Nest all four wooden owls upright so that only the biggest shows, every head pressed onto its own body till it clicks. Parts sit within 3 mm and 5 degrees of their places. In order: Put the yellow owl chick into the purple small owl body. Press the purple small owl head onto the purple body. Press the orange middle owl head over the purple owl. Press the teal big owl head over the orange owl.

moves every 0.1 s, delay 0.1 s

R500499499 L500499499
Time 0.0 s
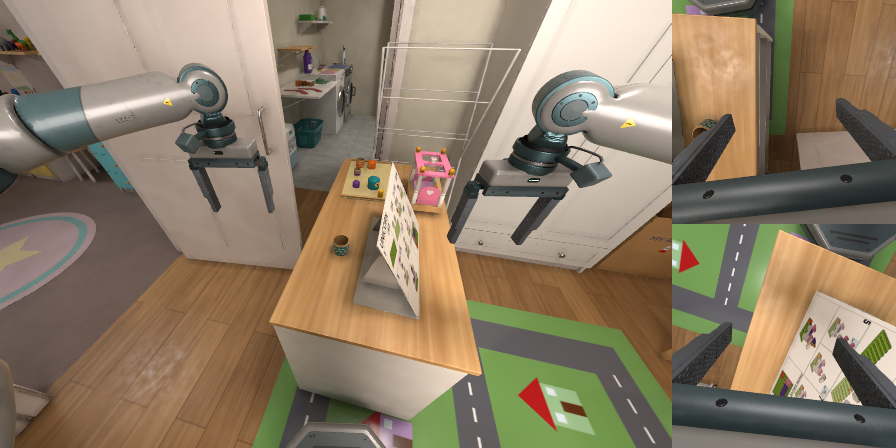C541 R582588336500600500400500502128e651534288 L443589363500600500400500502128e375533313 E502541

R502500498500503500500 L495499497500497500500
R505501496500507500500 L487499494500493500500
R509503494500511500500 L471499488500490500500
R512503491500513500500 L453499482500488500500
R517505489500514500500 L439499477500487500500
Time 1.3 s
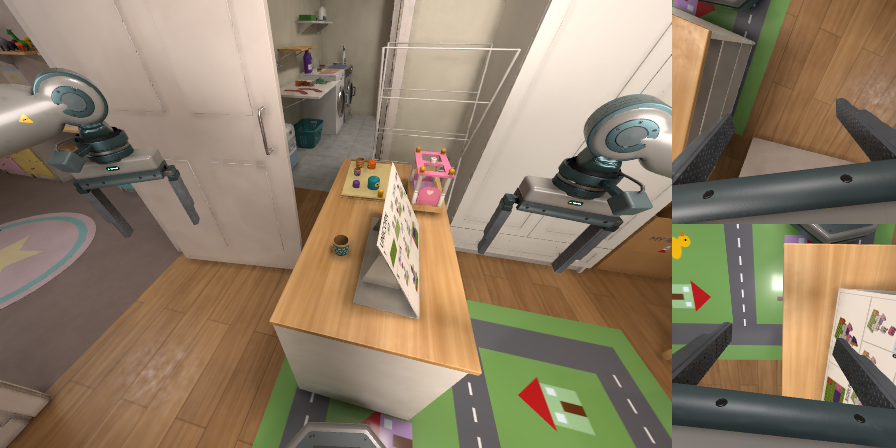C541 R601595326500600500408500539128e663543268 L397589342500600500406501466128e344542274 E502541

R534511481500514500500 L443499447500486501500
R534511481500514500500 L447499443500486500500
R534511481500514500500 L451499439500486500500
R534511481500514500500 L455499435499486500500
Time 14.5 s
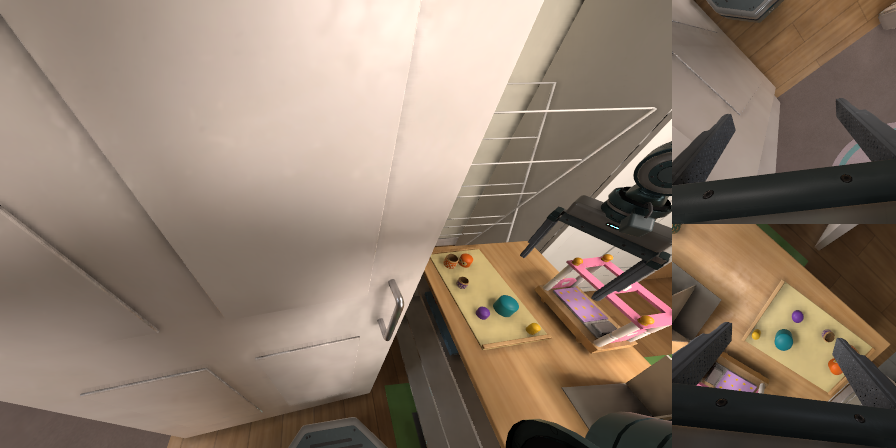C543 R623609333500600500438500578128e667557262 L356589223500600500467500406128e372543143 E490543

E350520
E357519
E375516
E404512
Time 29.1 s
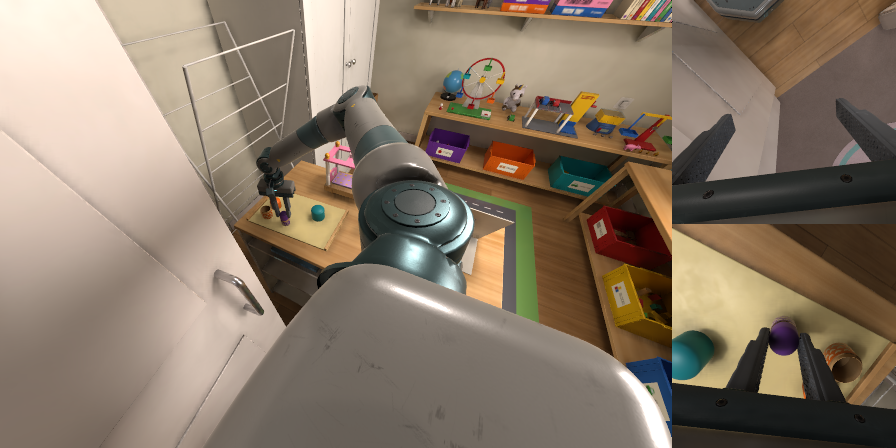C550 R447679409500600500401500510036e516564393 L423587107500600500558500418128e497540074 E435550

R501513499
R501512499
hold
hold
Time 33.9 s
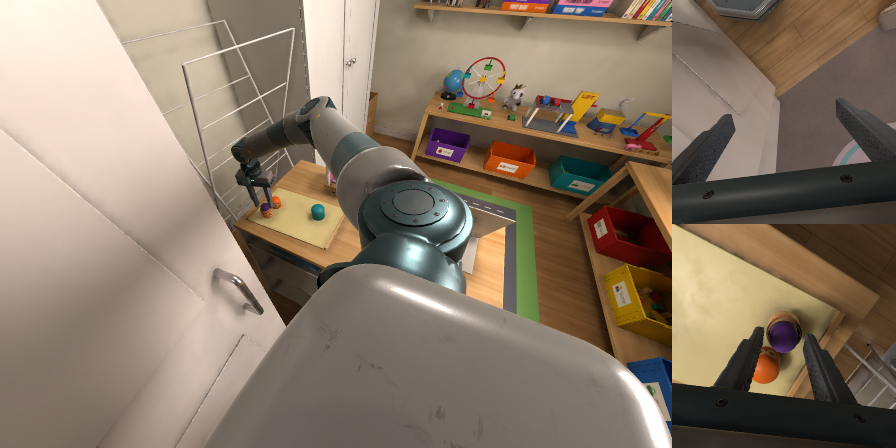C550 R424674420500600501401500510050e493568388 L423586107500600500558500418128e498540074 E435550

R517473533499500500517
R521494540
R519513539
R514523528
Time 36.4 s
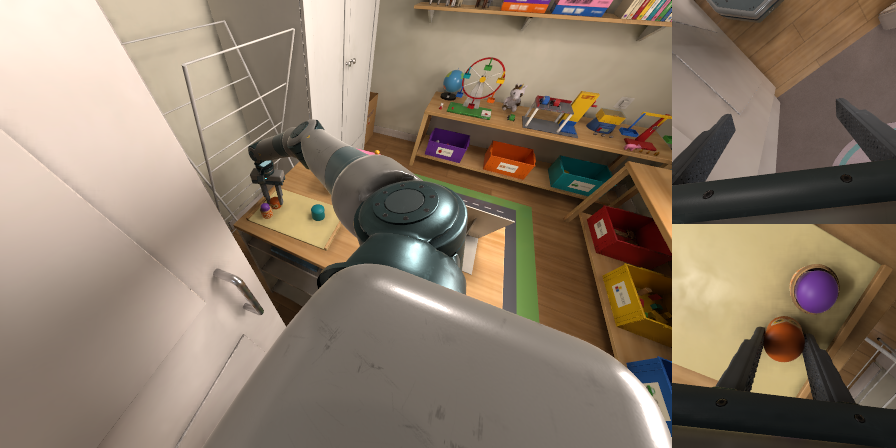C550 R431686436500600500401500510047e486580383 L423586107500600500558500418128e498540074 E435550

hold
R501492499
R501483499
R500466498
R499451495
R496442487
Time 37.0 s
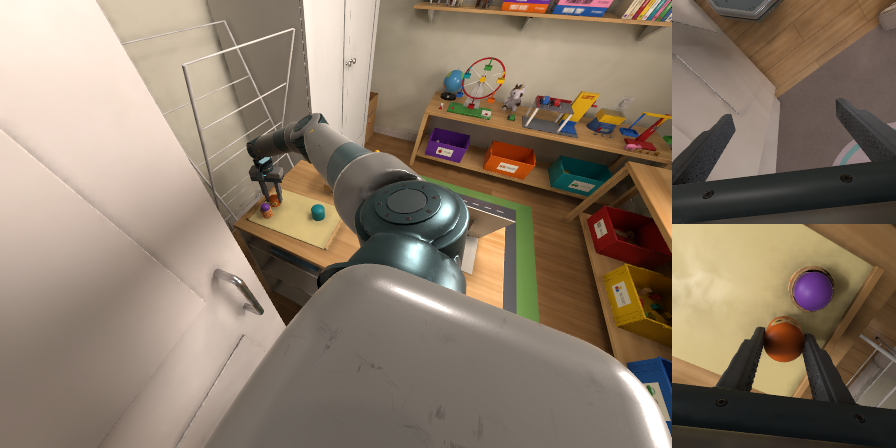C550 R431681435500600501401500510047e489577385 L423586107500600500558500418128e498540073 E435550

R492441477e522456513
R486454465
R482470457499500500500
R485491462
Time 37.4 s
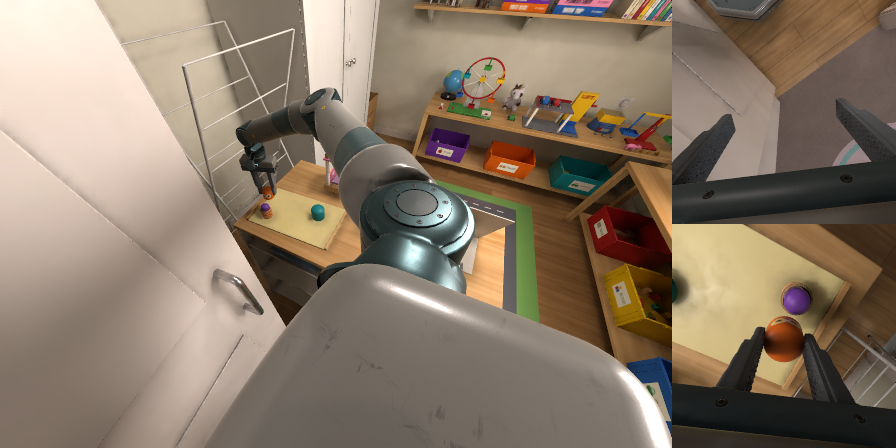C550 R427663427500600501401500510047e496562390 L423586107500600500558500418128e497540074 E435550

R489505474
R495509486
R499507494
hold
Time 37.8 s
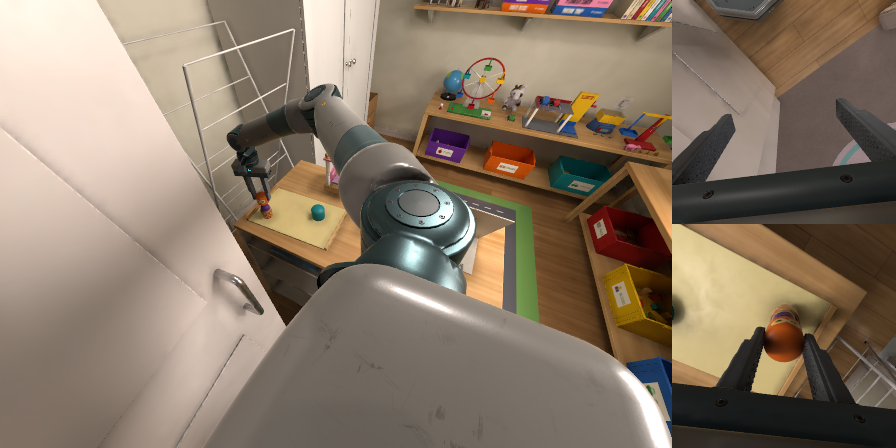C550 R425665420500600500401500510047e496562390 L423586107500600500558500418128e498540074 E435550

hold
hold
hold
R500503500
R500509500
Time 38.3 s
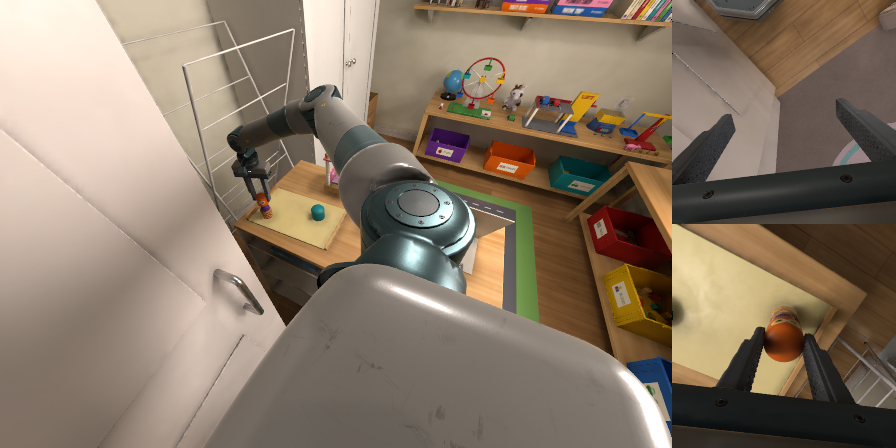C550 R425665420500600500401500510047e496562390 L423586107500600500558500418128e498540074 E435550

R500517500
R501523501
R501524500
R501521500
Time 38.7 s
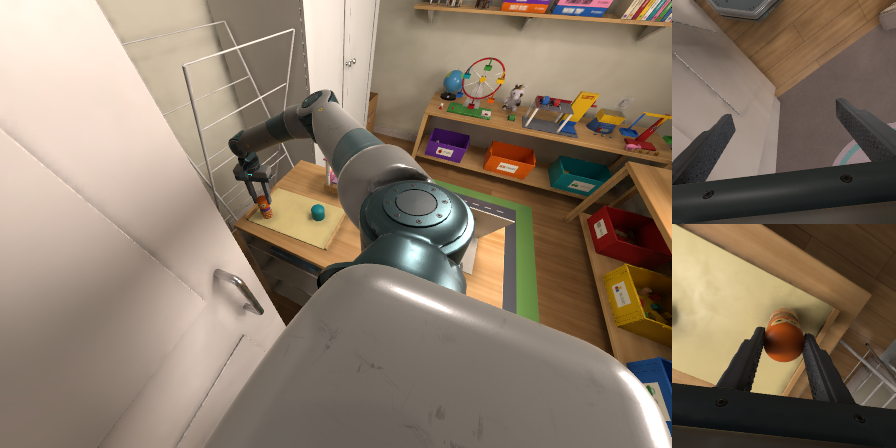C550 R424671420500600500401500510047e494565389 L423586107500600500558500418128e498540074 E435550

R501517500
R500514500
R500512500
R501513499
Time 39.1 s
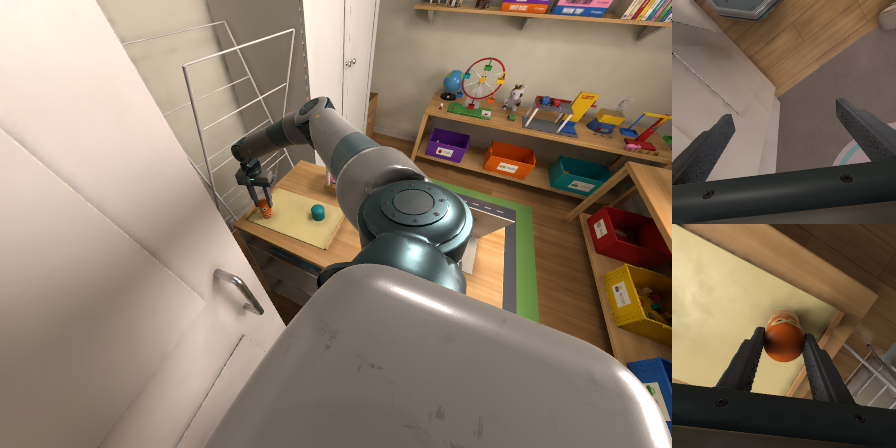C550 R424675421500600500401500510047e492569388 L423586107500600500558500418128e497540074 E435550

R501513499
hold
hold
hold
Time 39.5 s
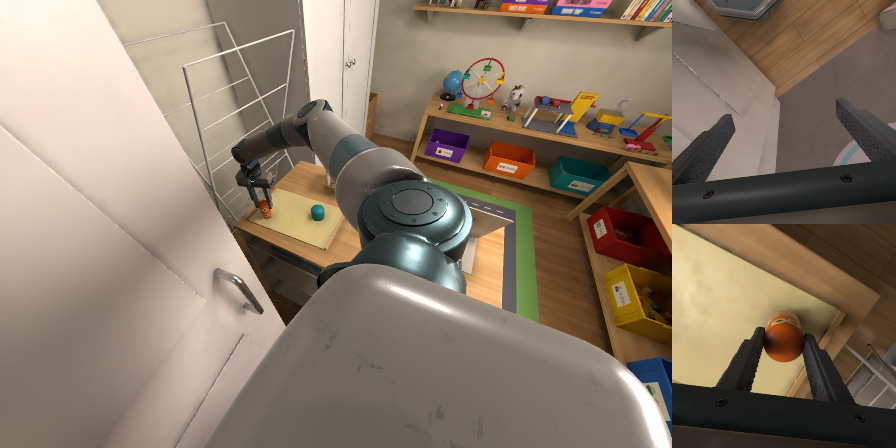C550 R424676421500600501401500511047e491570388 L422587108500600500558500418128e497540074 E435550

R502500499
R504490498
R515476493
R530462487e543469515
R547457479e561465517
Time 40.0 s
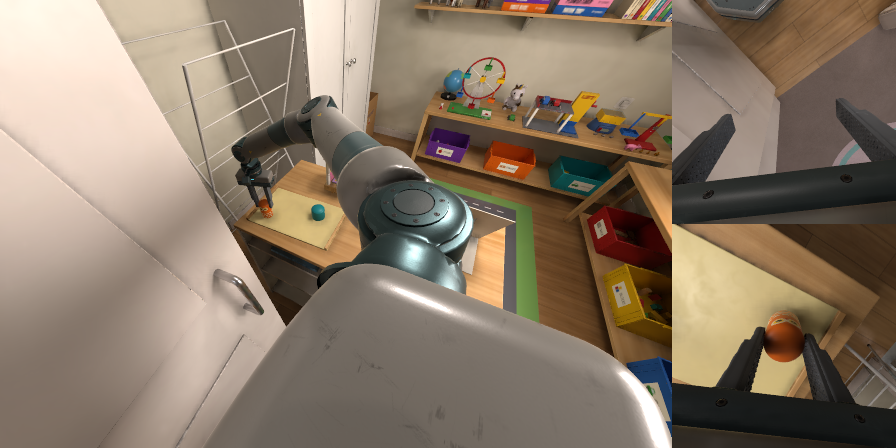C550 R428672419500600500401500510047e498565389 L423586107500600500558500418128e498540073 E435550

R559462473e571469514
R567471469e577476509
R569478468
R571482467
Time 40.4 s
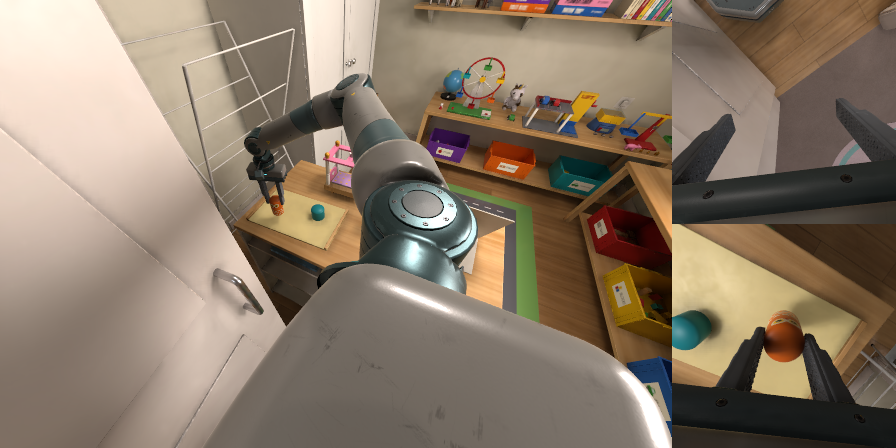C550 R446662411499600501401499510047e520557394 L423587107500600500558500418128e497540074 E435550

R571485467
R572486467
R572488467
R572489467
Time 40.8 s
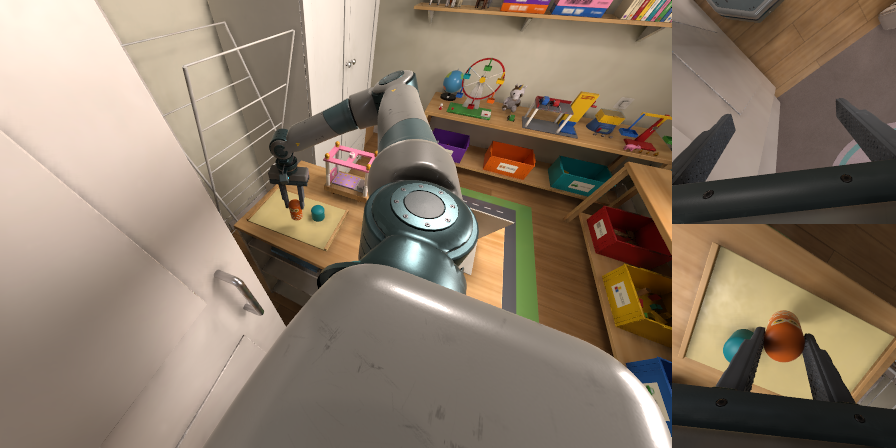C550 R465659403500600501401500510047e539556393 L422587107500600500558500418128e497540073 E435550

R572491467
R572492466e576503471
R572493466e576505467
R572494466e575506462
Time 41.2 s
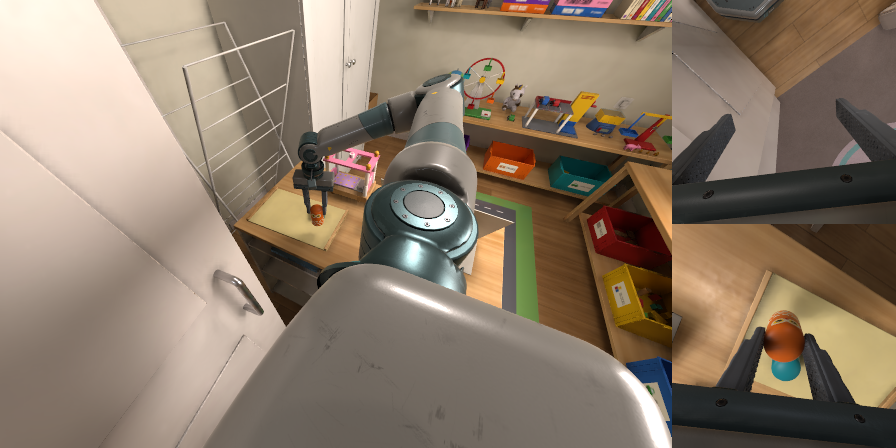C550 R489655391499600501401499510047e568556384 L422586108500600500558500418128e497540074 E435550

R572495466e573505457
R571496466
R572496467
R571497467e565497443
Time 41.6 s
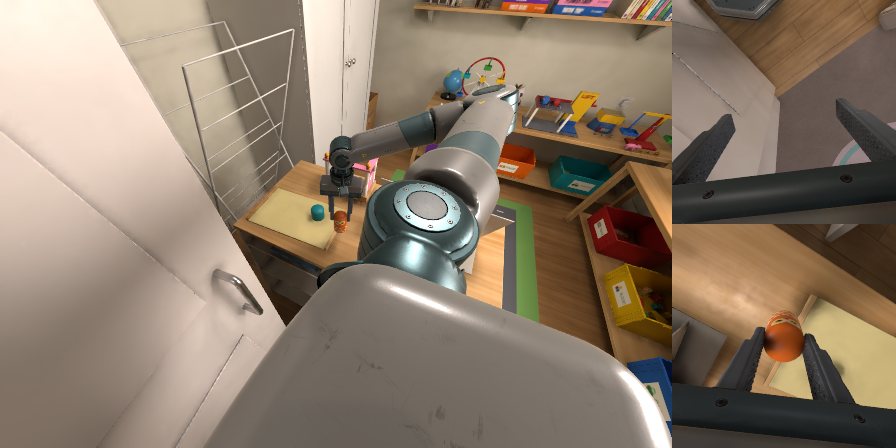C550 R509654383499600500401499510047e585557374 L422586108500600500558500418128e497540074 E435550

R571497467e563493438
R571498467e560492433
R571499467e556486430
R571499467e551481426
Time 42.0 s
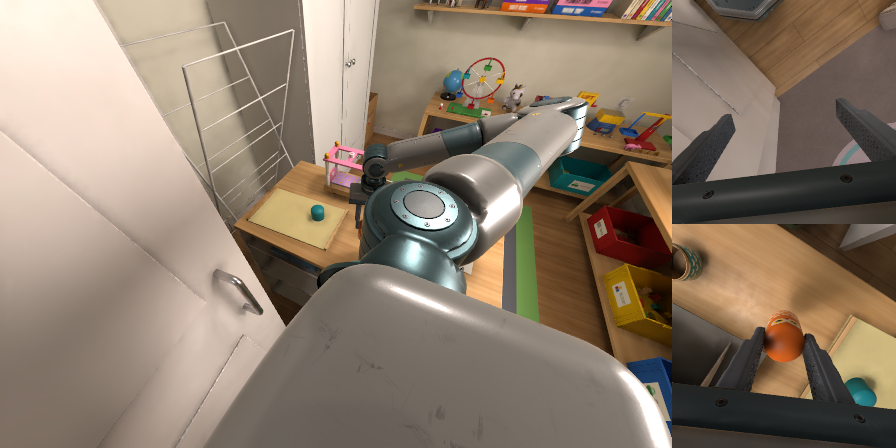C550 R533654372499600500401499510047e609554351 L422586108500600500558500418128e497540074 E435550

R571500467e544478425
R571501467e535467429
R571502468e523447441
R570504468e510432457
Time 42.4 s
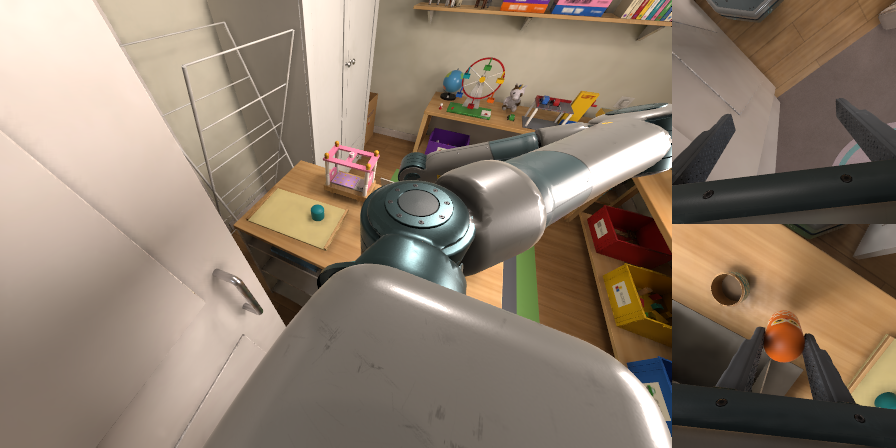C550 R553654363499600500401499510047e620549333 L422586108500600500558500418128e496540074 E435550

R567505470e498427473
R555506476e492439488
R541506483e489455499
R524504490
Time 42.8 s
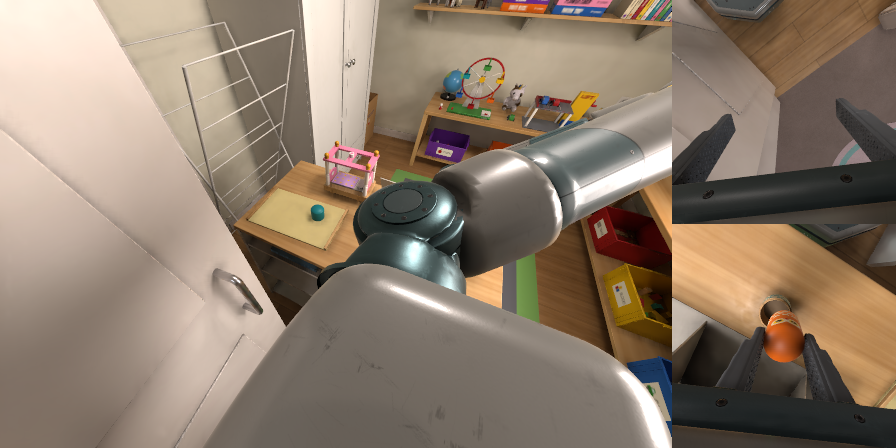C550 R574656354499600500401499510047e621525322 L422586108500600500558500418128e496540074 E435550

R512503495
hold
hold
hold
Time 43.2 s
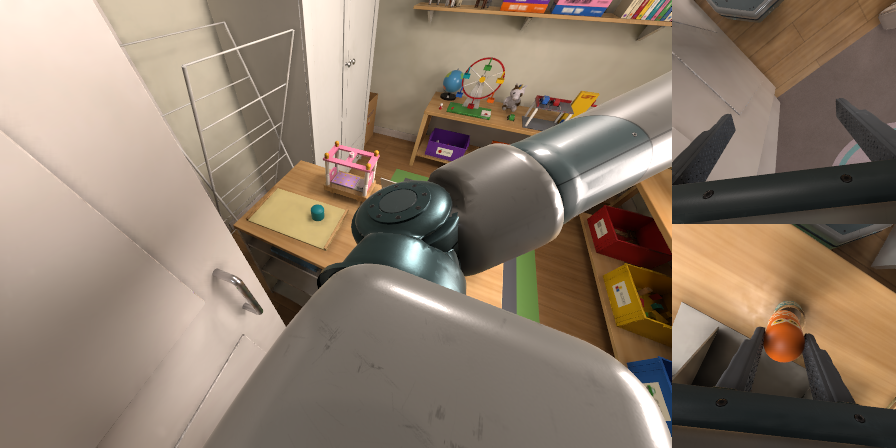C550 R577657352500600500401500510047e620522323 L422586108500600500558500418128e496540074 E435550

hold
hold
hold
R498500502
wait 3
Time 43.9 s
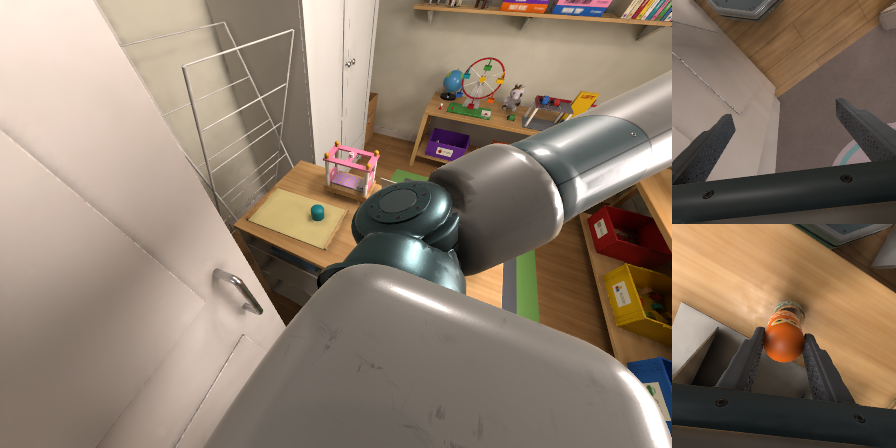C550 R577657353500600500401500510047e620523323 L422586108500600500558500418128e496540074 E435550

hold
R495502502e497501508
R492507503e495502516
R492515503e493508523
R494522502
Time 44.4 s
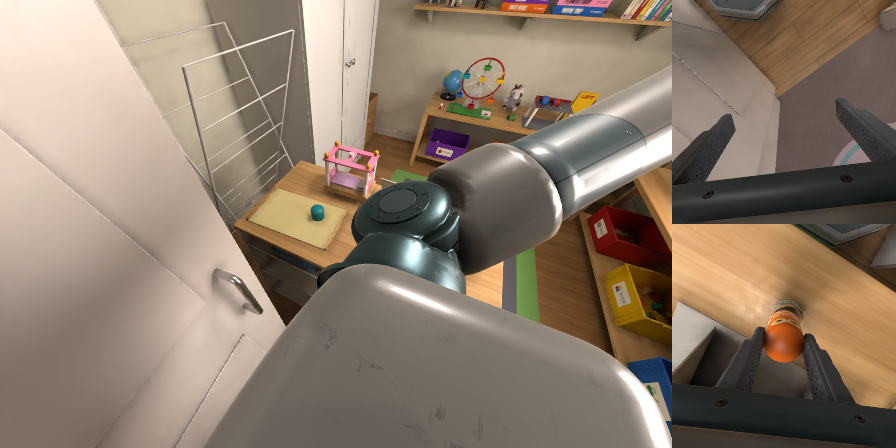C550 R576658353500600500401500510047e619523325 L422586108500600500558500418128e496540074 E435550

R496526501
R498526501
R499524500
R499523500
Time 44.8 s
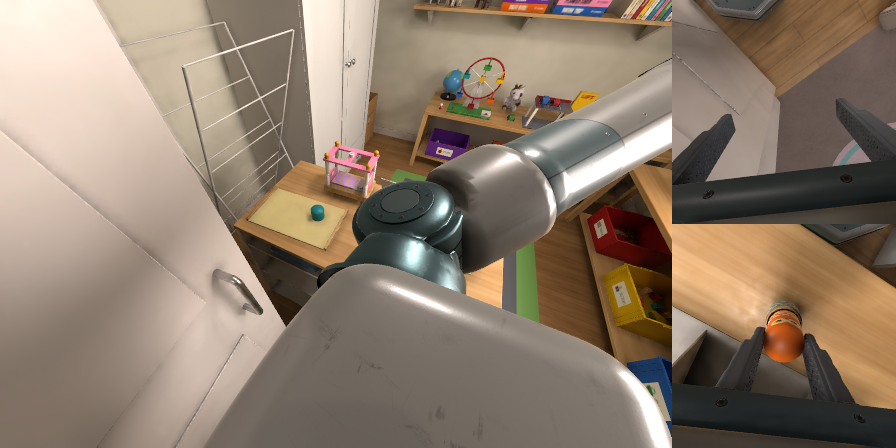C550 R575666353500600500401500510047e618529330 L422586108500600500558500418128e496540074 E435550

R499523500
R500523501
R500521500
R499518500e501517504
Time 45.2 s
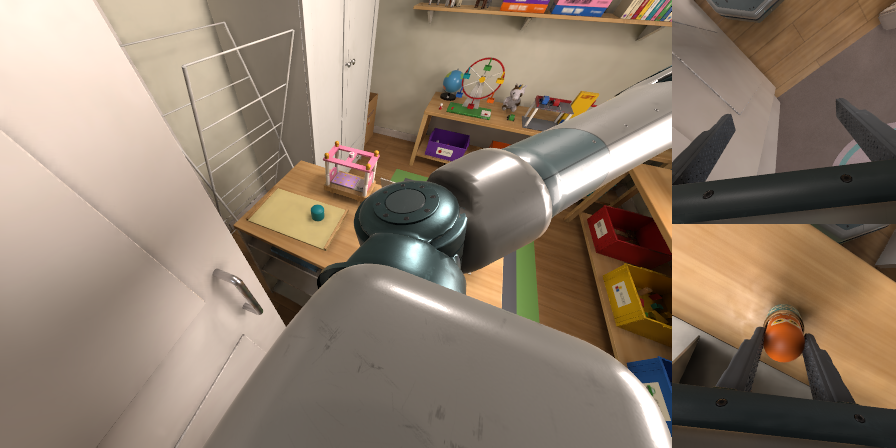C550 R575673353500600500401500510047e619536332 L422586108500600500558500418128e496540074 E435550

R499511500e501513501
R499506500e500508501
Re500501501
hold
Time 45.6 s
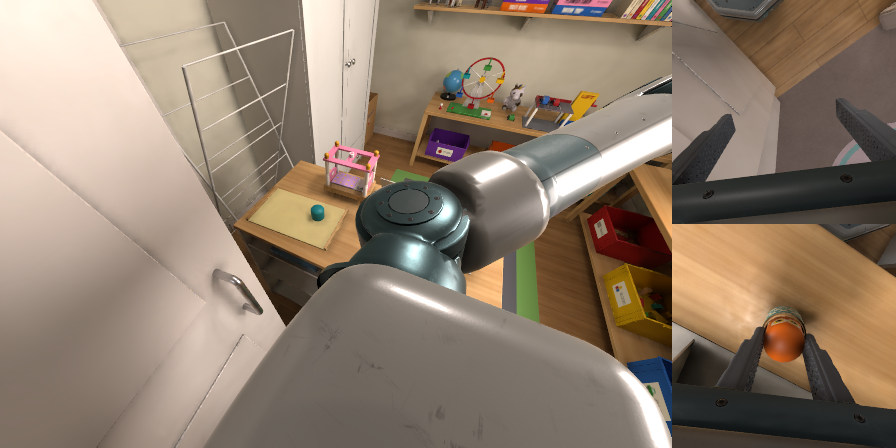C550 R575677353500600500401500510047e619540333 L422586108500600500558500418128e496540074 E435550

hold
hold
R499499500499500500513
Re501499499
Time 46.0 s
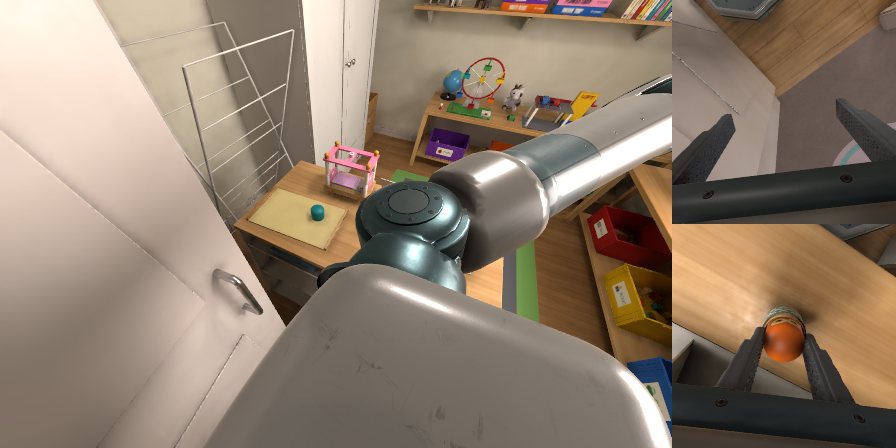C550 R575677353500600500401500510060e619540334 L422586108500600500558500418128e496540074 E435550

hold
R500500501
R500496501
R500488501
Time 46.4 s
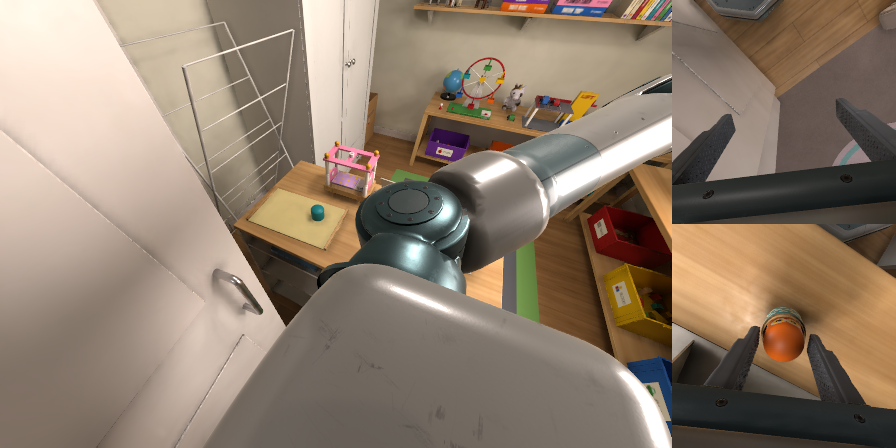C550 R575677353500600499401500510060e619540334 L422586108500600500558500418128e496540074 E435550

R498473501
R497455502
R487447508e492454496
R473449519
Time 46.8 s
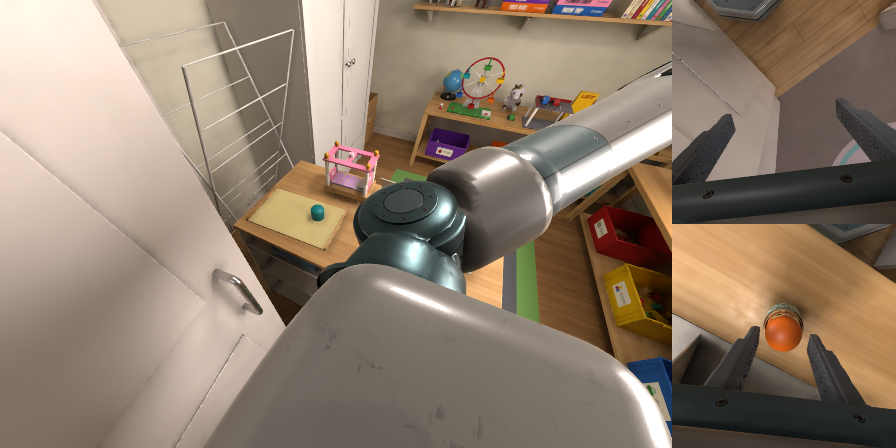C550 R574666354500600499401500510060e617530332 L422586108500600500558500418128e496540074 E435550

R457460530500500500517
R446471538e480496535
R440481542e479507542
R438487544e474517547
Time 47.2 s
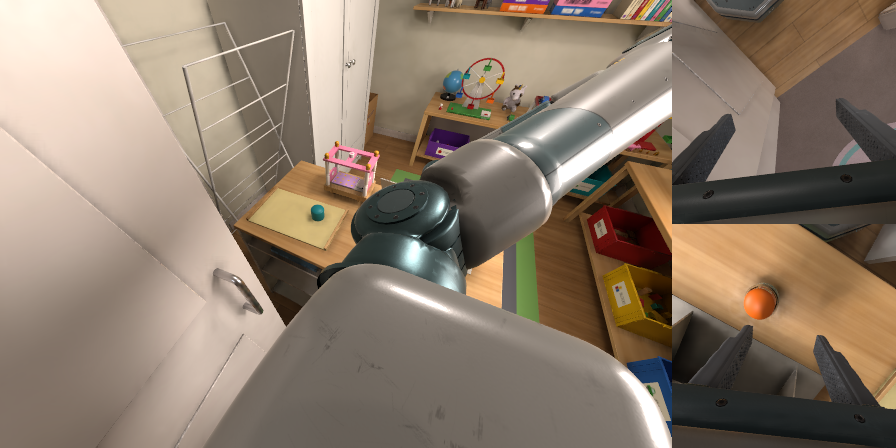C550 R562656362500600499401500511077e614525338 L422587108500600500558500418128e496540074 E435550

R438491544e471521549
R437494544e471524548
R437496544e467526548
R437498544e464528547
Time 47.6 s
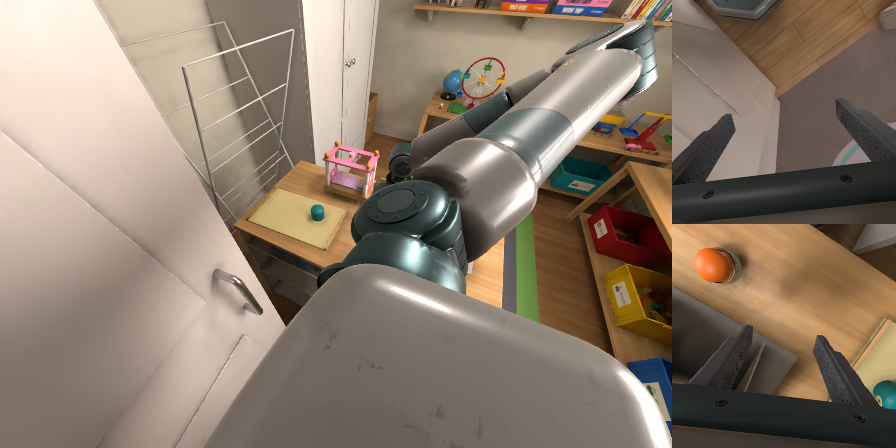C550 R543653376500600499401500510077e605530352 L422586108500600500558500418128e497540074 E435550

R437500544e461527546
R438502544e458529544
R438504544e455528542
R438506544e452528540
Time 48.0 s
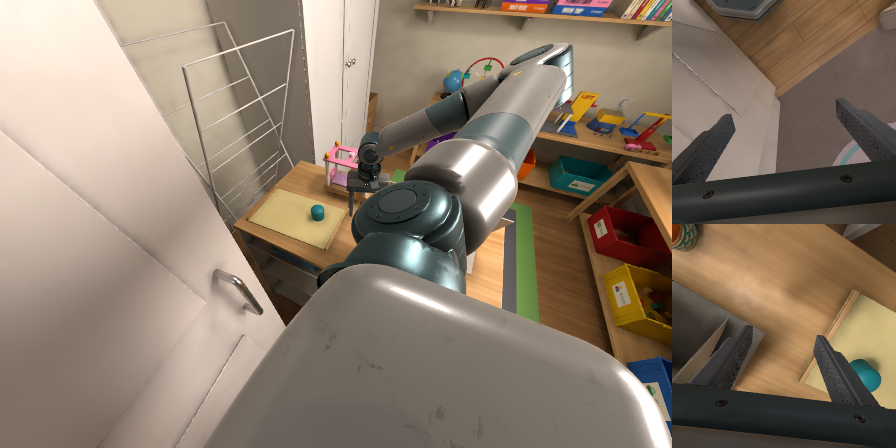C550 R524653389500600499401500510077e594539367 L422586108500600500558500418128e497540074 E435550

R438508544e450530538
R438510543
R438512543
R439516543
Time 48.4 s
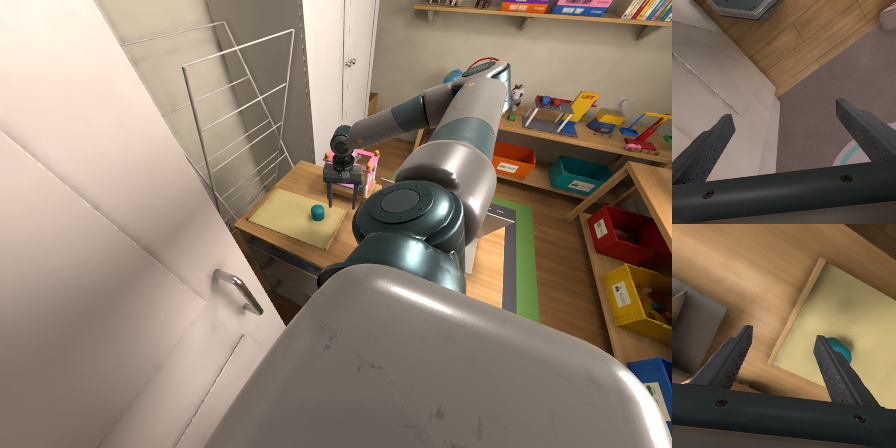C550 R503657404500600499401500511077e574550381 L422586108500600500558500418128e497540074 E435550

R442521541
R445527539
R455530531
R469530522
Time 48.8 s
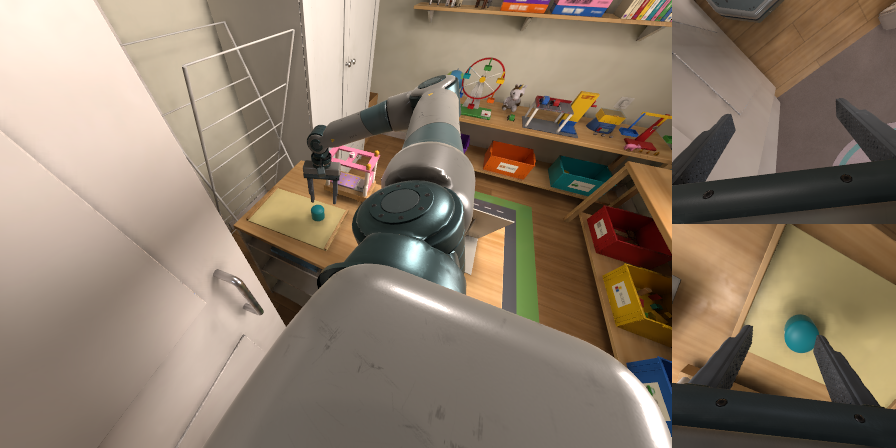C550 R487663415500600498401500510077e560556387 L422587108500600500558500418128e497540074 E435550

R483524512
hold
hold
R500501500
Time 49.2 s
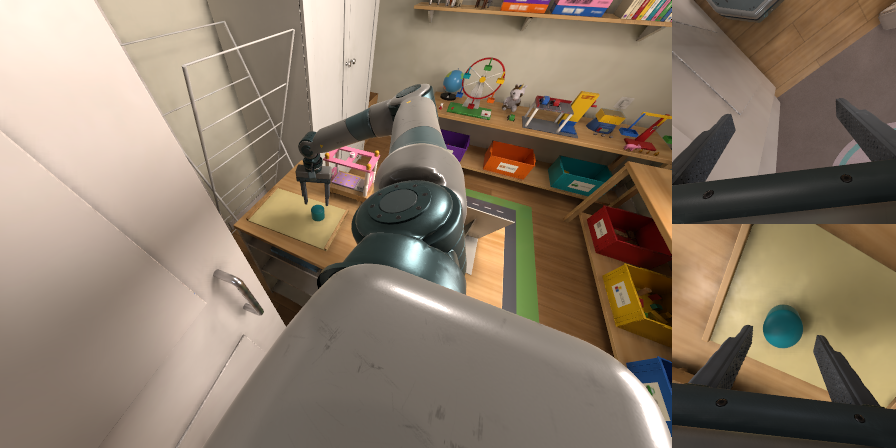C550 R481670419500600499401500510077e550562390 L422586107500600500558500418128e497540073 E435550

hold
hold
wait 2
R502499499
R503498498
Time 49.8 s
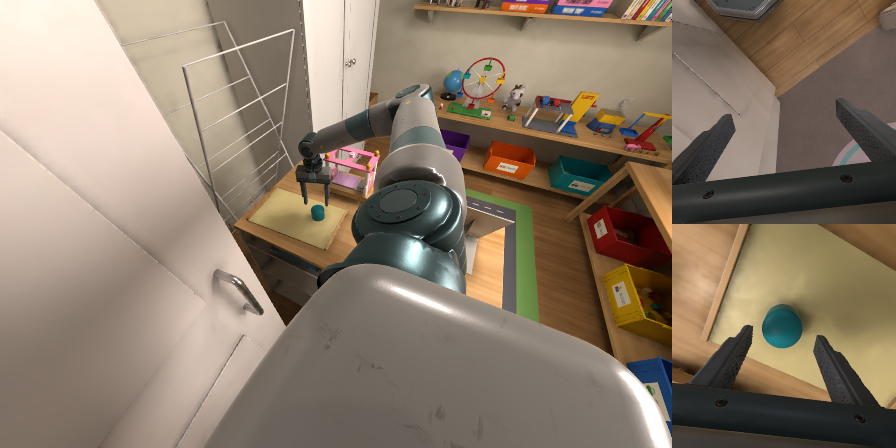C550 R481671420500600499401500510077e549562390 L422586108500600500558500418128e497540074 E435550

hold
hold
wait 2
R500505500
R500512500
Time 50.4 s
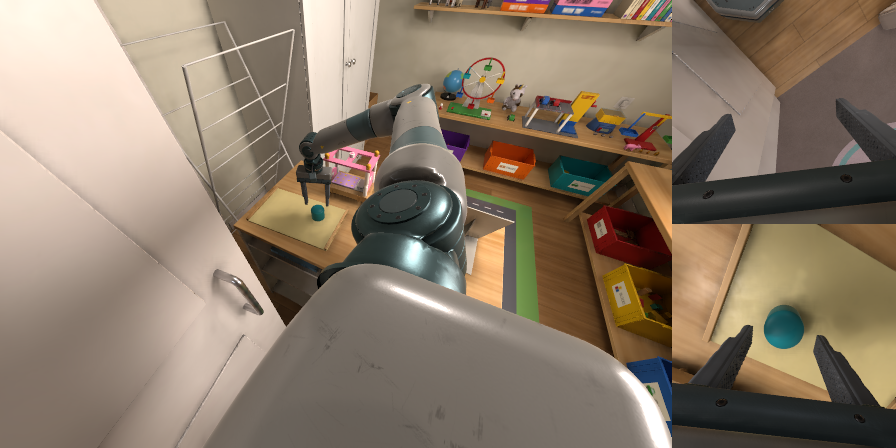C550 R482670419500600499401500510077e550562390 L422587108500600500558500418128e497540074 E435550

R500522500501499500500
R501530500
R501532500
R501530500
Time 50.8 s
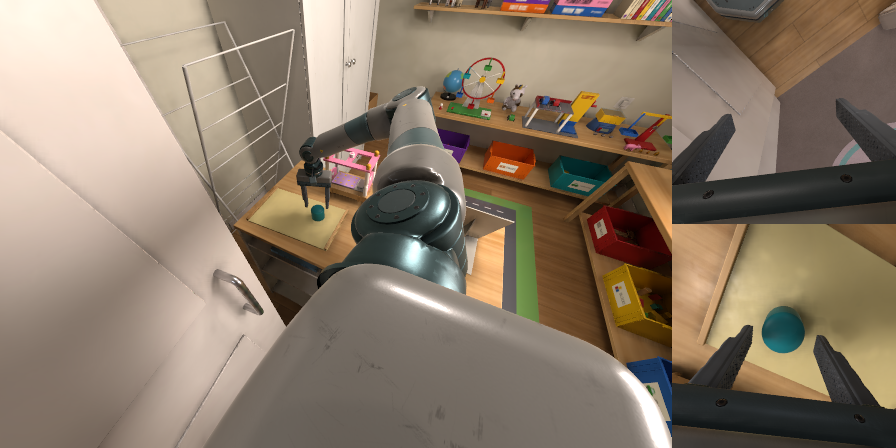C550 R481676419500600500400500510077e548564391 L422587108500600500558500418128e497540074 E435550

R500522499
R501514499
R501507499
hold
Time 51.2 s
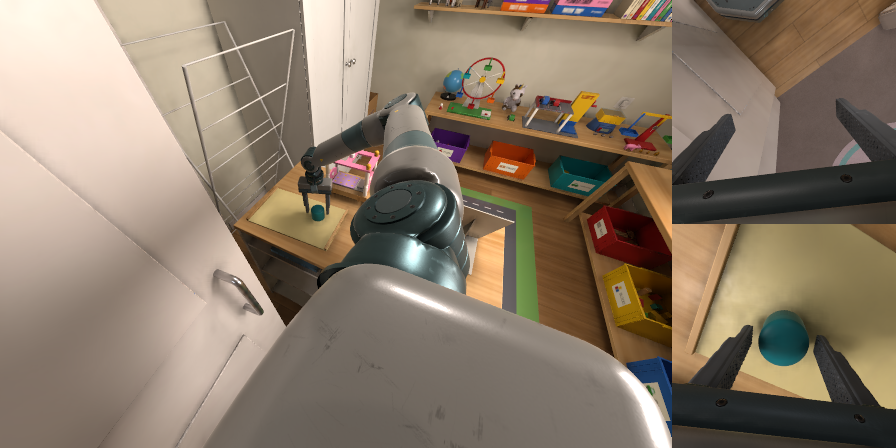C550 R482684419500600500400500510077e545567391 L422586107500600500558500418128e497540073 E435550

hold
R500500500500500500468
hold
R500499499
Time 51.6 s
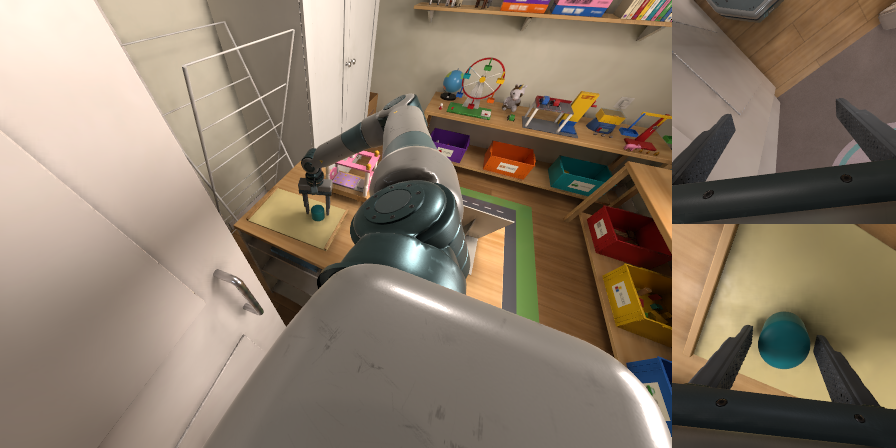C550 R482685420500600500400500510073e544568391 L422587108500600500558500418128e497540074 E435550

hold
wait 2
R502490499
R504480497
R513466491
